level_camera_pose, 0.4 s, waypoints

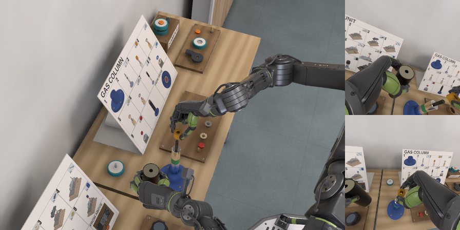R 63 1165 858, -33 89 -32, -72 -1 70, 10, tips 15 29 124, 15 63 125, 7 45 62, -10 43 56, -22 41 51. L -16 1190 721, -8 53 84, 100 1 9, 40, tips 15 -18 124, 23 -71 125, 5 -74 125, -10 -43 56, -22 -42 51. Base. Camera 1427, 3 78 62, 100 -4 0
R516791465467589468428499570010t500500500i500500500m500500500r500500500l500500500 L496798430492553584600501509040t500500500i500500500m500500500r500500500l500500500 B500500500

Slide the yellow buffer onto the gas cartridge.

R516792465467589468429499570000t501511497i502489496m500500501 L496797430492553584600501509025t502472493i499513497m500515495
